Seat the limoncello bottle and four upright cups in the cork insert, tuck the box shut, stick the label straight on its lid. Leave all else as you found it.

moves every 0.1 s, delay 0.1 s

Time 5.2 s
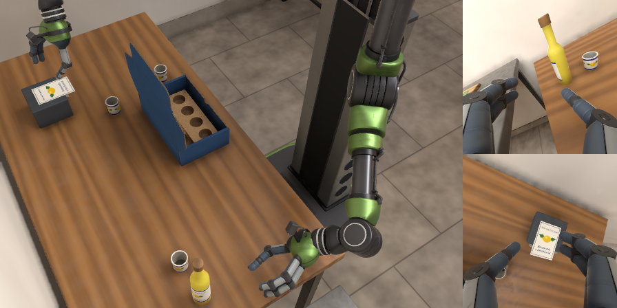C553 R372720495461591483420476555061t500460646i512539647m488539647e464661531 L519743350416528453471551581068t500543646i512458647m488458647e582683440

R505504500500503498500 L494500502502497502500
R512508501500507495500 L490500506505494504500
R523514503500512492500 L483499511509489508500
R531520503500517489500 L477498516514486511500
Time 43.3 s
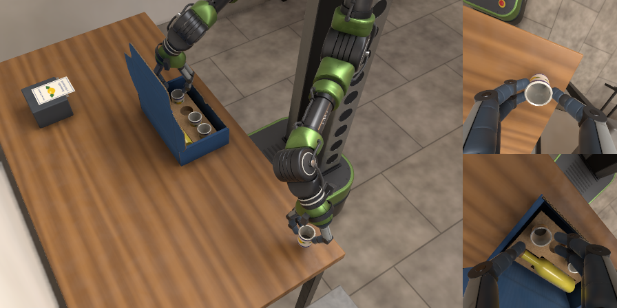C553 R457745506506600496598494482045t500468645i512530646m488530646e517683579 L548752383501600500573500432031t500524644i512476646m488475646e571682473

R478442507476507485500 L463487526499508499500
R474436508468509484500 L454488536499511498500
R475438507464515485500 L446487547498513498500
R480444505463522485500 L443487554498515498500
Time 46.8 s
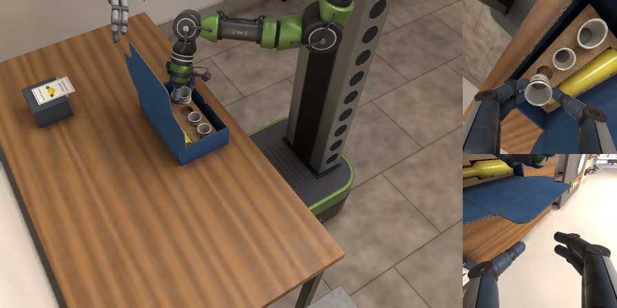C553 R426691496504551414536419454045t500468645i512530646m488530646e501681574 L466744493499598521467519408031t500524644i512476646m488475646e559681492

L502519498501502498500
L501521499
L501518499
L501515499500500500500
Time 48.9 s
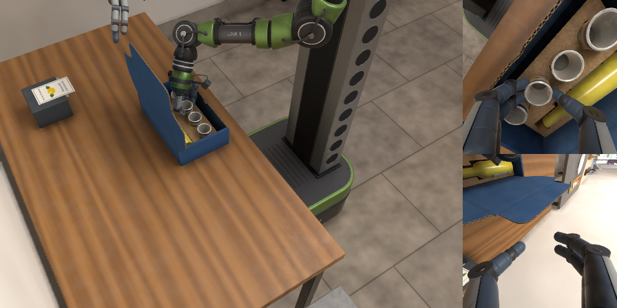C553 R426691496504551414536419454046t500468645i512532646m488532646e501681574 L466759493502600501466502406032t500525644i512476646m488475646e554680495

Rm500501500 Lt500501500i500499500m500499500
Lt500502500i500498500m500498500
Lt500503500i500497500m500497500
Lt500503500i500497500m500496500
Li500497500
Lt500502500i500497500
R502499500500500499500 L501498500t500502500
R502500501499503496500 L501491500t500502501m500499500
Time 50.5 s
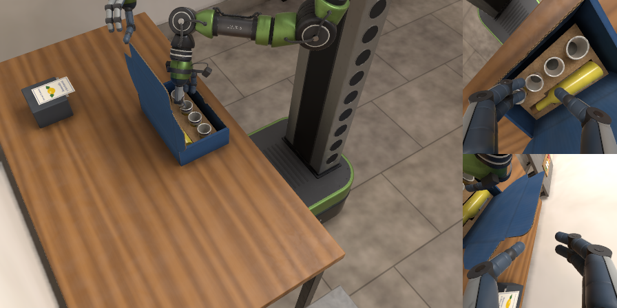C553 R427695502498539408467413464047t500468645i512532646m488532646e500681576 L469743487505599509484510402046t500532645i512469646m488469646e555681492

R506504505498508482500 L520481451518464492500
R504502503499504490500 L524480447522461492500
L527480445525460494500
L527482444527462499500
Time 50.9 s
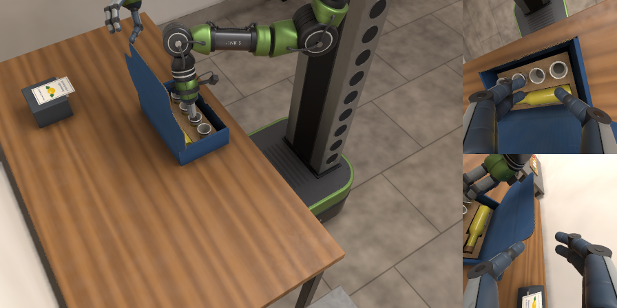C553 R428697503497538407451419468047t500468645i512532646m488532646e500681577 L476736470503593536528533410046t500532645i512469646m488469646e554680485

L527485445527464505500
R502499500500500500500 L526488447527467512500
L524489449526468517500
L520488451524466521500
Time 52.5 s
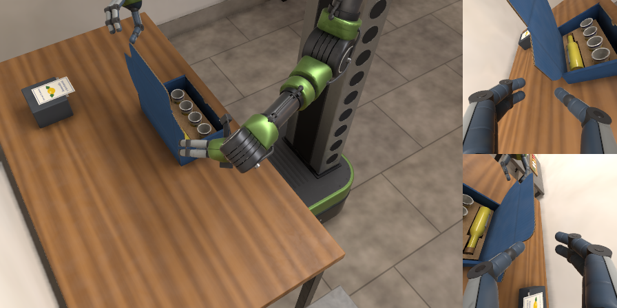C553 R428697503498538407450419468047t500468645i512532646m488532646e500681577 L477726427425551542566562543046t500532645i512469646m488469646e559678464

hold
hold
hold
R500499501
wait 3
R504503497501500498500t500504500i500495500m500495500
R508507493502500497500
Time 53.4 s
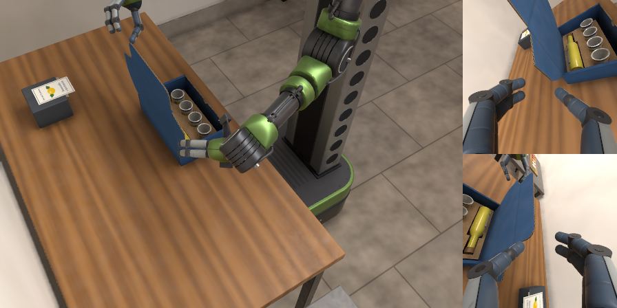C553 R428697503498538407450419468046t500468645i512532646m488531646e500681577 L477726427425551542566562542046t500532645i512469646m488469646e559678464

R512511488504500495500
R514513485504500494500t500504500i500495500m500495500
R514514483504500493500t500504500i500495500m500495500
R513513482504500494500
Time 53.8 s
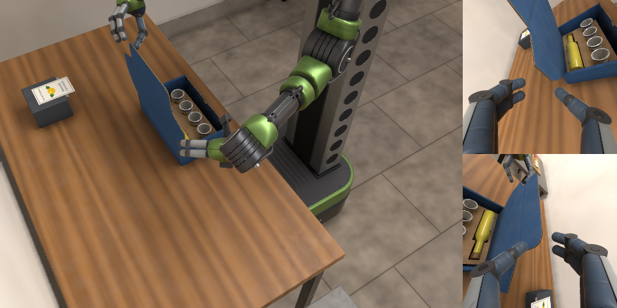C553 R432701498500542409445424465035t500473645i512525646m488525646e501681576 L477726427425551542566562542046t500532645i512469646m488469646e559678464

R511511484504500495500t500504500i500495500m500495500
R509509487503500496500i500496500m500495500
R506505492502500497500t500504500i500496500
Rt500504500i500495500m500495500
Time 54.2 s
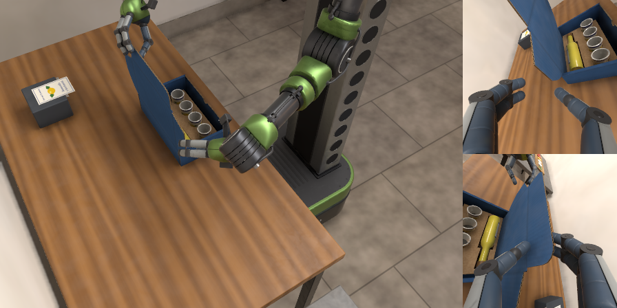C553 R436705493503546411441429462026t500477645i512521646m488520646e500681574 L477726427425551542566562542046t500532645i512469646m488469646e559678464

Rm500495500
Rt500503500i500495500
Rt500503501i500495500m500495500
Rt500503501i500495500m500495500
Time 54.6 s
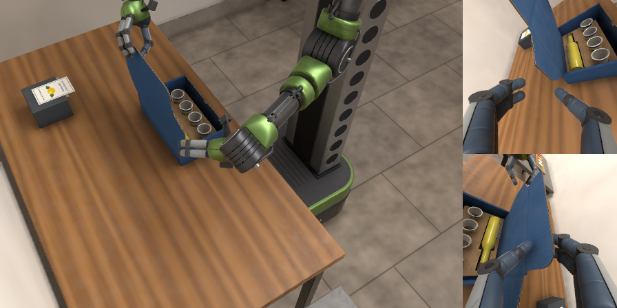C553 R436705492503546411440429462017t500481645i512516647m488515646e500681574 L477726427425551542566562542046t500532645i512469646m488469646e559678464

Rt500504500i500495500
Rt500500499i500500499m500495500
Ri500500499m500495500
Rt500499500m500495500
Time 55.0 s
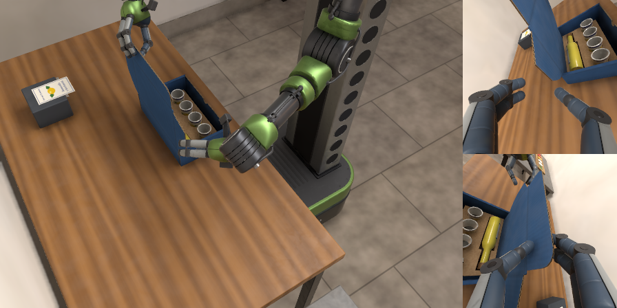C553 R436705492503546411440430462013t500482645i512515647m488509647e500681574 L477726427425551542566562542046t500532645i512469646m488469646e559678464

Rm500495500
Rt500504499i500496499m500497499
R501499502498500502500t500515494i500489496m500491495
R503499503495500507500t500523489i500482492m500485491
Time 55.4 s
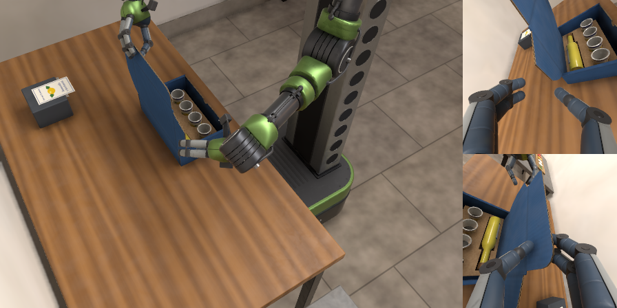C553 R436705492503546411441429462007t500484644i512514646m488504645e500681574 L477726427425551542566562542046t500532645i512469646m488469646e559678464

R506500505491500513500t500522488i500480491m500485491
R510502507487500520500t500520490i500479490m500488494
R513505509484500525500
R516510511482500529500 L501499501
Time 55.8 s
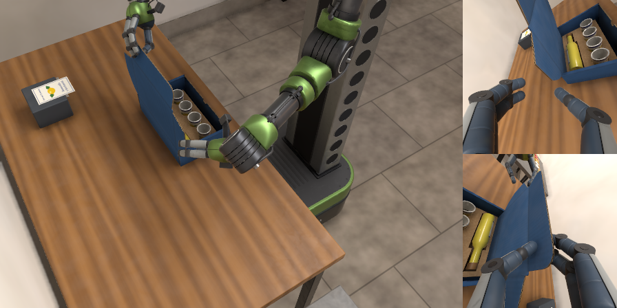C553 R438706494496533406456415472002t500488643i512513646m488500643e510683579 L477726427425551542566562542046t500532645i512469646m488469646e559678464

R516515511481500530500
R514519510481501530500i500479490
R511522508482501530500
R507524505482501530500t500515493i500478490m500486492
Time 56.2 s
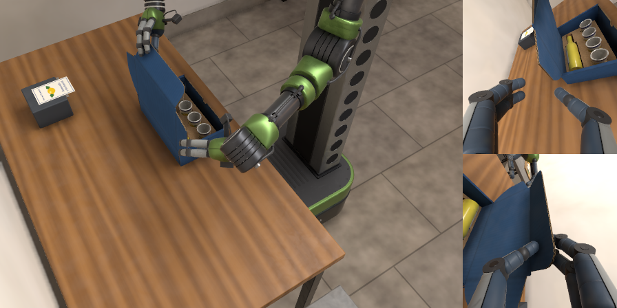C553 R443709497489508401488401493000t500491642i512513646m488502644e525683586 L477726427425551542566562542046t500532645i512469646m488469646e559678464

R503525503481501530500m500484491
R501524502481501530500t500511495m500482490
R499522501483501528500i500481491m500481489
R498519500485501525500t500512494i500484492m500480488
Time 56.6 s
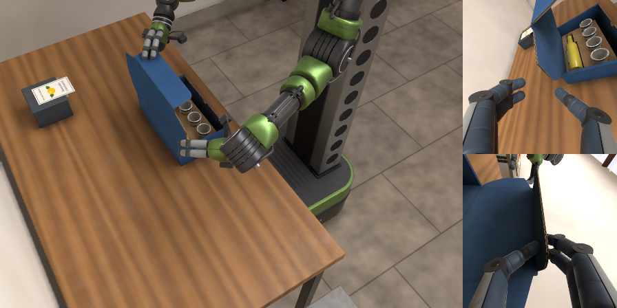C553 R443715497491481402523404517000t500492642i512508644m488504645e528683587 L477726427425551542566562542046t500532645i512469646m488469646e559678464

R497515500488501520500i500486493
R498512500491501515500m500479488
R498508501495501510500i500487494m500478487
hold
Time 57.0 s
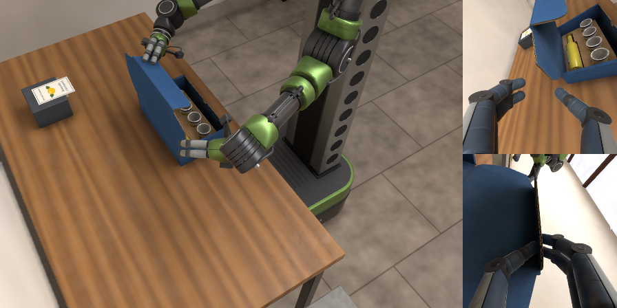C553 R442718497495467406542414528000t500491642i512507644m488505645e524684585 L477726427425551542566562542046t500532645i512469646m488469646e559678464

R500505502 L500499501
Rm500477486
R501504502500500499500
Ri500488494
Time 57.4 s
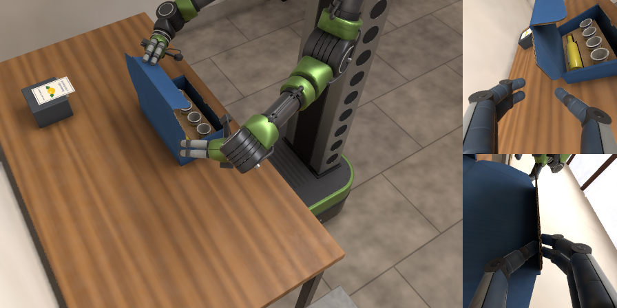C553 R442718497495466406544415528000t500491642i512507644m488504645e524684585 L477726427425551542566562542046t500532645i512469646m488469646e559678464

hold
Rt500509496i500491496m500482490
R502502503502499495500t500503499i500497499m500493497
R503500503505498491500t500499500i500501500m500501500
R504497505508498485500t500498500i500502500m500502500
R504494506512499480500t500496500i500502500m500502500
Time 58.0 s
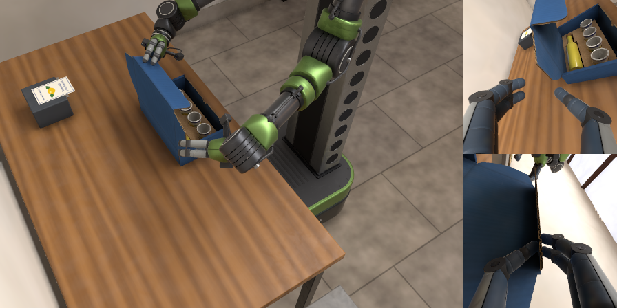C553 R443718497494470405539412526001t500491643i512510645m488507646e526683586 L477726427425551542566562542046t500532645i512469646m488469646e559678464

R504492508515499475500t500495500i500502499m500502499
R503491510519500471500t500486502i500512500m500516500
R502492511520501469500t500480502i500521499m500521499
R501491512521501469500t500484502i500522499m500524499
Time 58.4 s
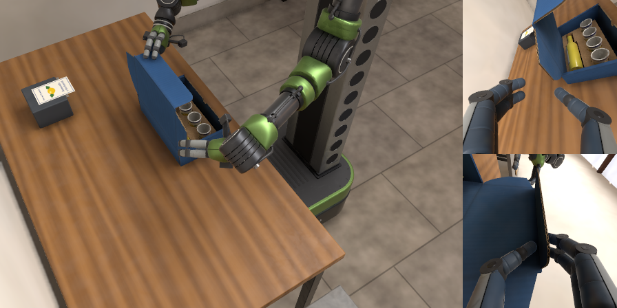C553 R444715499489490401511401509020t500481644i512519646m488517646e530683588 L477726427425551542566562542046t500532645i512469646m488469646e559678464

R500490513519501470500t500490501i500517499m500512500
R500487515518500472500i500504501
R499483517517500474500i500497501m500499501
R498481521516499476500t500499500
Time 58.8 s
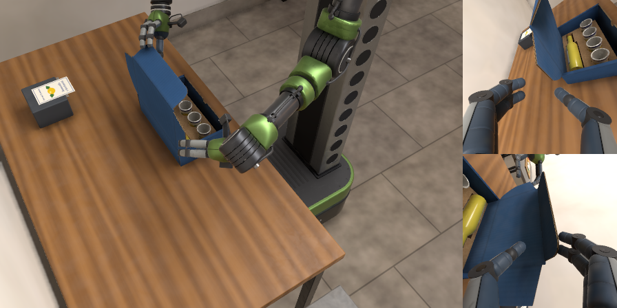C553 R444713504489516402477404487050t500468645i512537646m488533646e526683586 L477726427425551542566562542046t500532645i512469646m488469646e559678464

R491485524513499477500
R483492526511498479500i500498500
R471505527506498482500
R460517527502499486500
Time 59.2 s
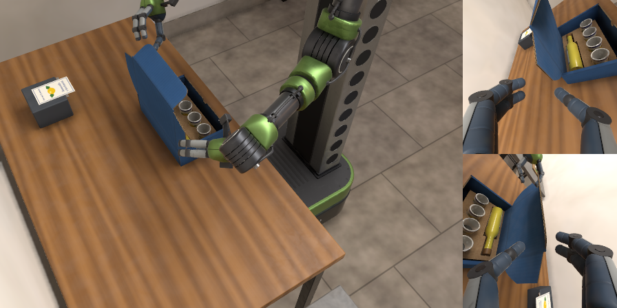C553 R440709512496534406453416472048t500467645i512533646m488532647e515684582 L477726427425551542566562542046t500532645i512469646m488469646e559678464

R455526526500501488500
R455530524502503488500
R463532517507502489500
R472530510512500491500
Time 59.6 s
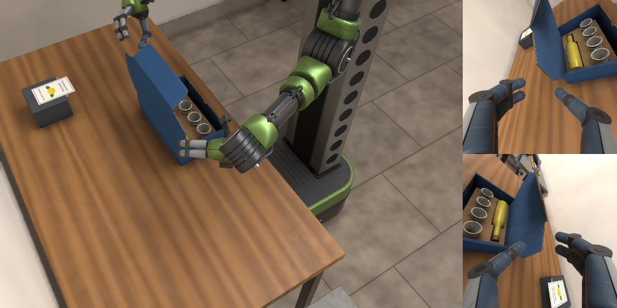C553 R425718520500536407440425471047t500467645i512532646m488532647e498681580 L477726427425551542566562542046t500532645i512469646m488469646e559678464

R483524503513499494500
R491517500512498496500
R496509499
hold
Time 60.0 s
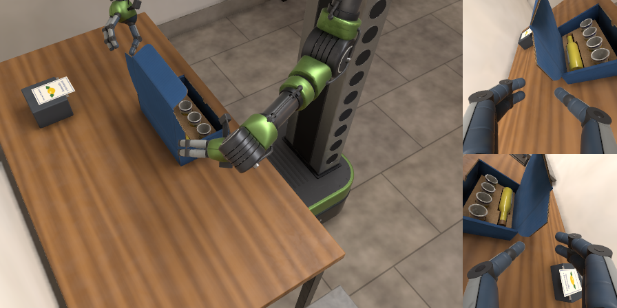C553 R419726521505548412436434461047t500467645i512532646m488532647e489678578 L477726427425551542566562542046t500532645i512469646m488469646e559678464

hold
hold
R505500493502500499500t500504500i500496500m500496500 L498501509t500496500i500504500m500504500
R509501484503500498500m500495500 L495503518t500495500m500505500
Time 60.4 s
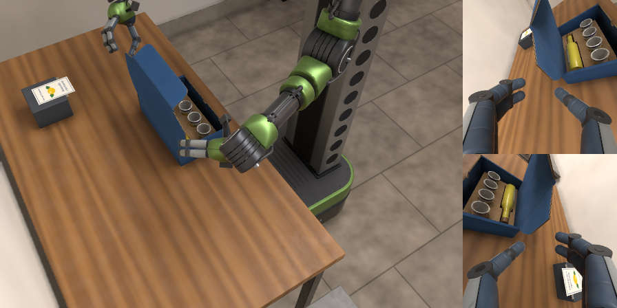C553 R419727521505550413435436459046t500468645i512532646m488531647e489678578 L477726427425551542566562542045t500531645i512470646m488470646e559678465

R513502477504500496500t500504500i500496500m500495500 L491505525501499498500i500504500
R515503476504500495500t500504500i500496500m500495500 L489506527502499497500t500495500i500504500m500505500
R515504478503500495500t500504500i500496500m500495500 L488506525502500496500t500495500i500504500m500505500
R513504481503500496500t500504500i500496500m500495500 L489505521502500496500t500495500i500504500m500505500
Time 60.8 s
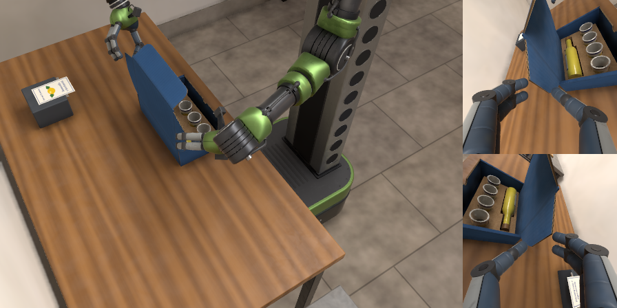C553 R423728513508554416432441456035t500473645i512527646m488525647e490678575 L473728436427553542568559544033t500525645i512475646m488476646e560679469

R508503488t500504500i500496500m500495500 L493502513t500495500i500504500m500505500
Rt500504500i500496500m500495500 Lt500495500i500504500m500505500
R502499499t500504500i500496500m500495500 Lt500495500i500504500m500505500
Rt500504500i500496500m500495500 Lt500495500i500504500m500505500
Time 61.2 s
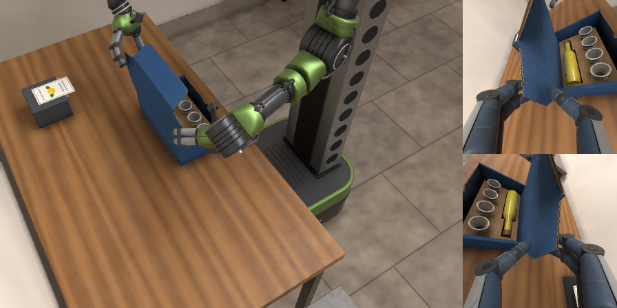C553 R425729510509555417431443455026t500478645i512522646m488519647e490678574 L471729439428554543569557544022t500519645i512479646m488482646e559679469

Rt500504500i500496500m500495500 Lt500495500i500504500m500505500
Rt500504500i500496500m500495500 Lt500495500i500504500m500505500
Rt500504500i500496500m500495500 Lt500495500i500504500m500505500
Rt500504500i500496500m500495500 Lt500495500i500504500m500505500
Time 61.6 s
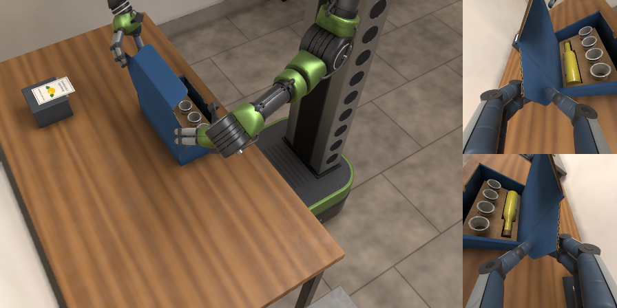C553 R425729510509555417431443455016t500483645i512518646m488514647e490678574 L471729439428554543569557544011t500513645i512483646m488487647e559679469

Rt500504500i500496500m500495500 Lt500495500i500499500m500505500
Rt500504500i500496500m500495500 L501500501t500495500m500505500
Rt500504500i500501500m500495500 Lt500501500m500505500
Rt500504500m500495500 Lt500499500i500501500m500501500
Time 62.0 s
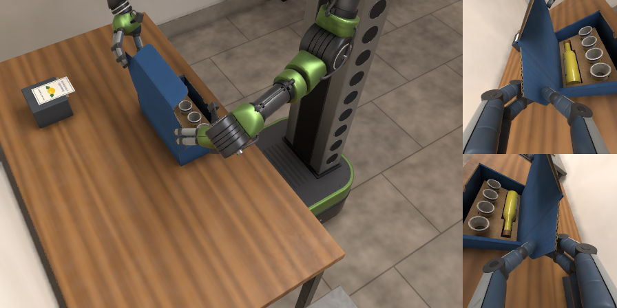C553 R425729510509555417431443455007t500487645i512516647m488508647e490678574 L471729439428554543569557545005t500509646i512482647m488493647e559679469

Rt500504501m500496500 Lt500491496i500508498m500506497
Rt500504500 Lt500482491i500515495m500511494
Rt500500499i500499500 Lt500478487i500518492m500516491
Rt500509495i500491497m500491496 Lt500479487i500519492m500516491
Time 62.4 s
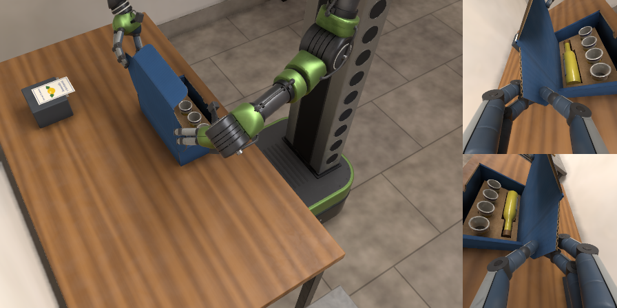C553 R425729510509555417431443455004t500490646i512517647m488506647e490678574 L471729439428554543569557545000t500506644i512484646m488495645e559679469

Rt500518490i500484494m500484491 L501498500500500500500t500479487i500519491m500517491
Rt500524486i500481491m500480488 Li500519492
R502499502500504498500t500522487i500483492m500482489 L502498501501496499500t500480488
R504499503500508496500i500483493m500482490 L503498502502491498500
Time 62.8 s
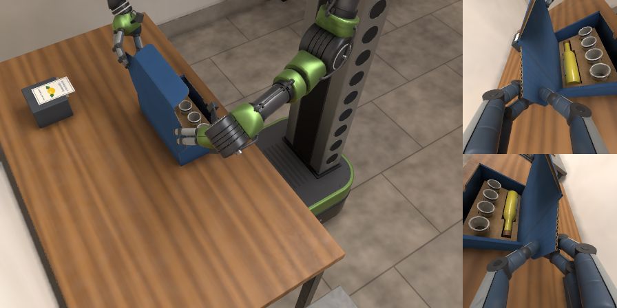C553 R425729510509555417430444456000t500493643i512514645m488503646e491678575 L471729439428555543569556546000t500506644i512485646m488495645e559679469

R508499504500516494500t500521488 L506498505504483497500
R511499504501523493500m500481489 L508498507505477496500
R514499504501528491500 L510499510507472495500
R516499504501531490500 L510499512509469495500
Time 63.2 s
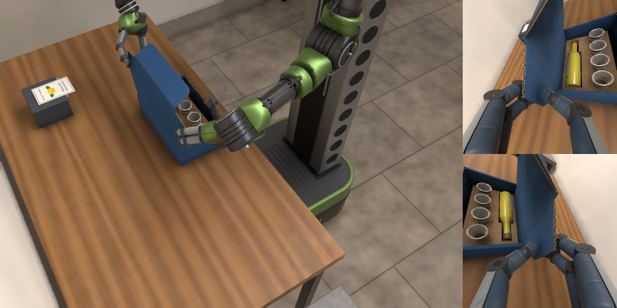C553 R428729511493556417417450473000t500493643i512512645m488504646e500681578 L473729441422557528559550564000t500506643i512487645m488494646e566682476

R516499502500532489500 L509499514510468496500i500515493m500519489
R516499500499532489500t500520489i500487494m500478488 L507499515510468496500
R516499498498532489500 L506499515511468497500
R516499497497531489500 L504499516512469498500t500481489i500513494m500521488
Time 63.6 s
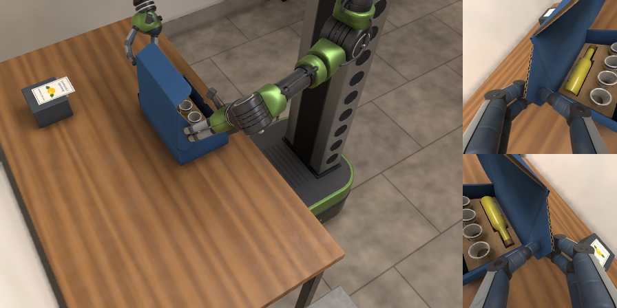C553 R432729512470559425408462507000t500494643i512511644m488505646e514683582 L475729444420559504532538587000t500505643i512489644m488493646e576684487

R516499496496531488500 L503499517512469499500
R515499495494531488500 L502499517513469500500
R515500494493531488500 L501499516513469501500
R514500493492531489500i500489495m500476486 L500499516514469503500
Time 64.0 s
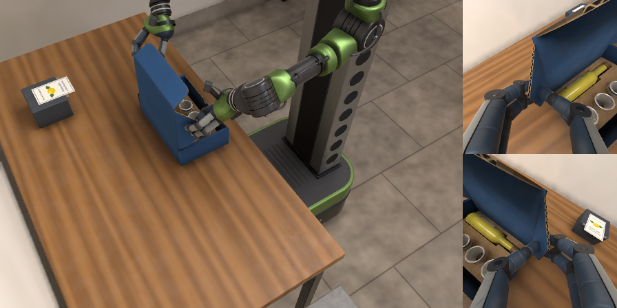C553 R436729510453561437412476542000t500493643i512510644m488505646e527683586 L476729449423562483498524597000t500505643i512489644m488493645e586683496

R513500492491531490500 L499499515513469504500
R513499491489531490500 L498499515513469505500i500511496
R512499491489530491500i500491497 L497499514512470506500
R511500491488529493500 L496499514511472508500
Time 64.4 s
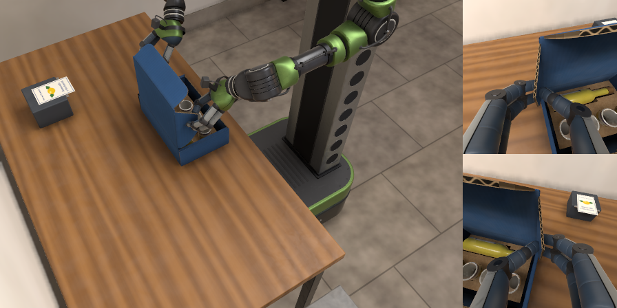C553 R440730508439562450432491572000t500493644i512508644m488506646e535682593 L475729453430563465462509592000t500506643i512491644m488492645e594682500

R509501492490526496500 L497501513508474508500
R509501493492523500500 L498502512504477507500
R511504497492515505500i500494497m500475486 L502504512499484509500
R512506501491508510500 L506506511495492513500i500508496m500523488
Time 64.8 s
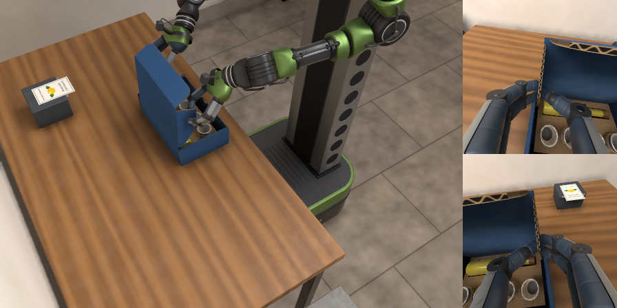C553 R443730506428559463454500589000t500492644i512507644m488506646e537681599 L474730456437560450438499578000t500506644i512491644m488492645e600681498

R512508506491503512500 L510508509492498514500
R510508507491500512500 L511508507492500513500
R509508507493499511500 L510508506493501510500
R507507506494498510500 L508507504494502509500
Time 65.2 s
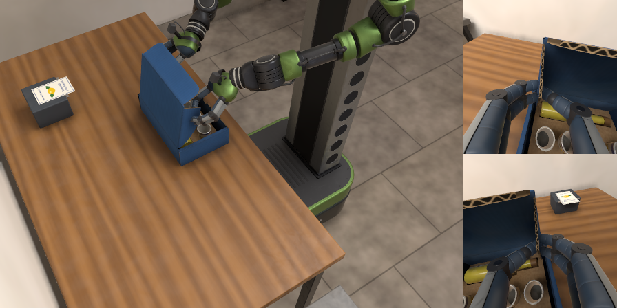C553 R446733507421545459455503589000t500492644i512507644m488506646e540679604 L477733459430545445437497578000t500506644i512491644m488492645e606679498

R507507505494497509500 L508508504495503509500
R506507505494496509500 L508508504494504509500
R507508505493496510500i500495498m500474485 L508509504494504510500
R507510506492496512500 L508510504493505512500
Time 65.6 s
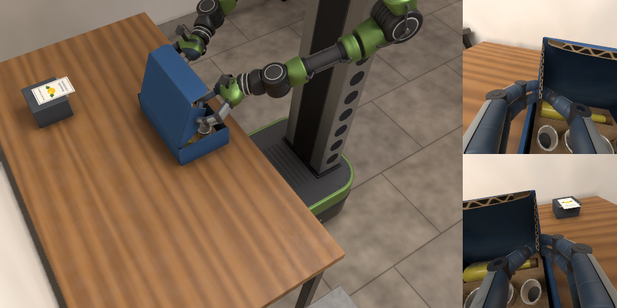C553 R448735509418534453451503587000t500492644i512507644m488506646e541679604 L480735460424534445440497580000t500506644i512491644m488492645e607679499

R508513506490495514500 L509513504492505515500
R508515507489494516500 L510515504490506517500i500508497
R507516507488494517500 L510517503490506518500
R506516507488495516500 L509517503490506518500
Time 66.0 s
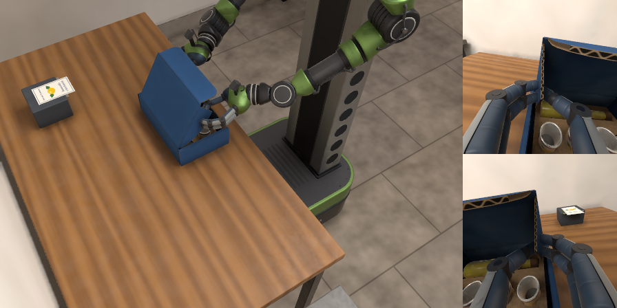C553 R451740511418513445445504583000t500492644i512508644m488506646e539680600 L483740462416514448447496585000t500506644i512491644m488492645e603680499

R505514506490495514500 L507515502492505516500
R503511504492496511500 L505512502493504513500
R502507503494497507500 L503508501t500479488i500506498
Ri500496499
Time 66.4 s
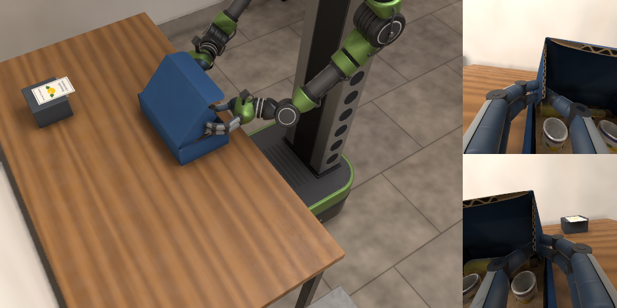C553 R452744513420496440440504580000t500492644i512507644m488506646e533682593 L485744462413496451451496587000t500506644i512492644m488492645e595682497

L500501501500501502500
hold
hold
hold
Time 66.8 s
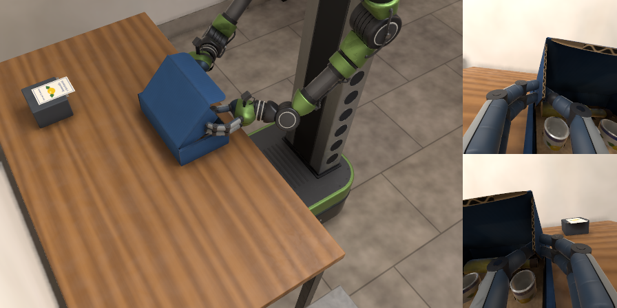C553 R453744513420495440440505580000t500492644i512507644m488506646e532682592 L485744462413495451451496587000t500506644i512492644m488492645e594682497

R501499500t500514493i500498499m500483491
R503500501t500502499i500499500m500497499
R508501505499498500500t500499500i500501500m500501500
R515503510499496500500t500498500i500503500m500502500
R523505516500493500500t500497500i500504500m500503500
R529506517500491501500t500493500i500507500m500507499
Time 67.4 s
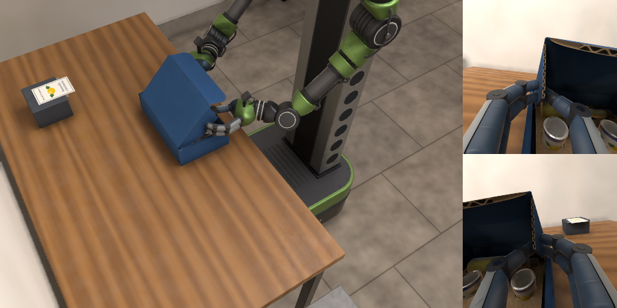C553 R455745515422494438438505578002t500490645i512509645m488510647e535682593 L485744462413495451452496587000t500506644i512491644m488492645e594682497

R531503512501489502500t500485501i500516502m500517499
R531499502503486504500t500483501i500519502m500519500
R535494493505481507500i500514501m500514500
R541493487508476510500t500493500i500507501m500506500
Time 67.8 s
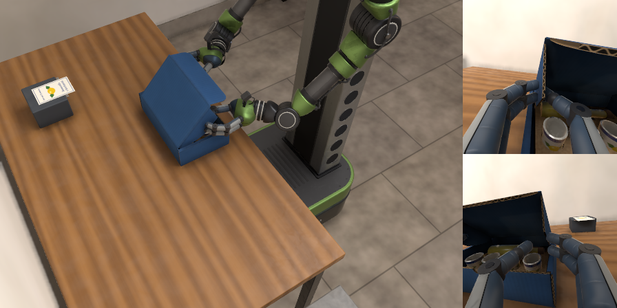C553 R466746518431494428427502569033t500475646i512525646m488526647e540681593 L485744462413495452452496587000t500506644i512491644m488492645e594682497

R550493484511470513500i500502500 Li500505498m500524487
R555494484515465513500
R553493484520461510500
R545490483524460505500
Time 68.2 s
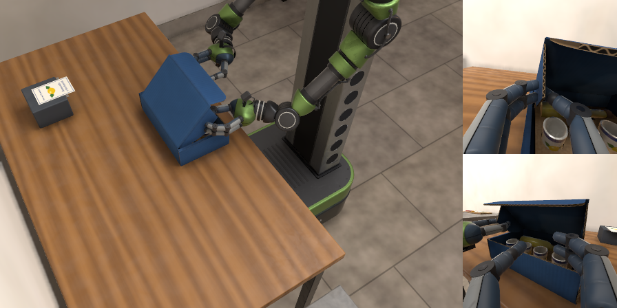C553 R484743512462497408409483538041t500470646i512529647m488529647e545680595 L485744462413495452452495588000t500506644i512491644m488492645e594682497

R532485483529464500500
R520479483533470496500
R511471484537478495500
R505465485539484497500
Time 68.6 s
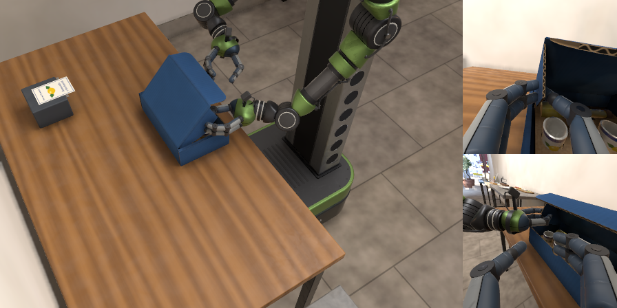C553 R496739506501530405403478492042t500470646i512529646m488529647e543680599 L485744463413495452452496588000t500506644i512491644m488492645e594682497

R501459487540491502500
R496456490540497509500
R485457491537502520500
R474461489532505530500
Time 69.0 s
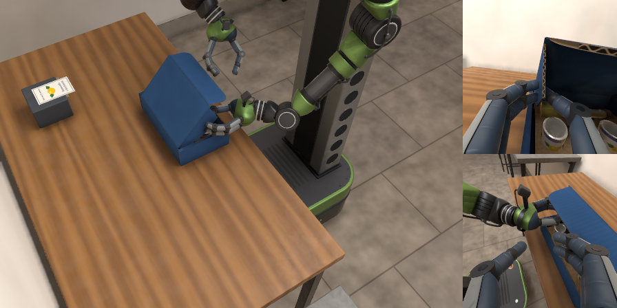C553 R496726503507571430405483473042t500470646i512529646m488529647e533682599 L485744463413495452452496588000t500506644i512491644m488492645e594682497

R465467484523504536500
R462474480514500537500
R465482479508496533500
R470488481505494528500
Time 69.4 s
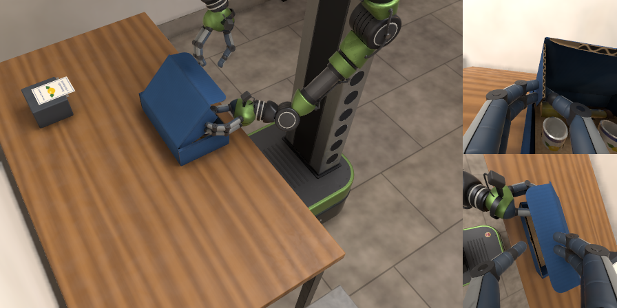C553 R483716497473583450418453467042t500470646i512529646m488529647e524683591 L485744462413495452452495588000t500506644i512491644m488492645e594682497

R478492485503493521500
R485495490502494515500
R493498494 Lt500479487i500504499
R497499498501499504500
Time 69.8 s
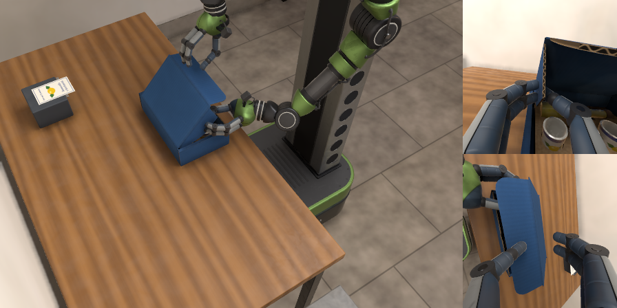C553 R476713492458576451434437460042t500470646i512529646m488529647e522684588 L485744462413495452452495588000t500506644i512491644m488492645e594682497

hold
hold
hold
R503506501500500499500
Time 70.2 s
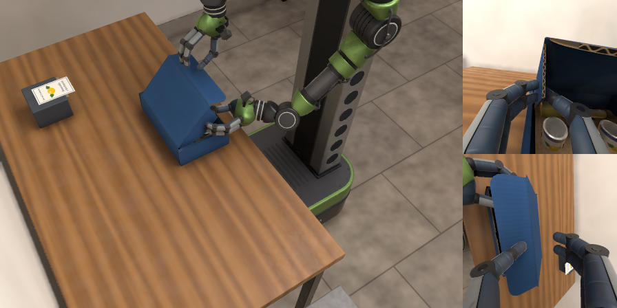C553 R475713492456575451435436459042t500470646i512529646m488529647e522684588 L485744462413495452452496588000t500506644i512491644m488492645e594682497

R504512501501500499500
R504517501502500498500
R503519501503500496500
R501519500503500495500
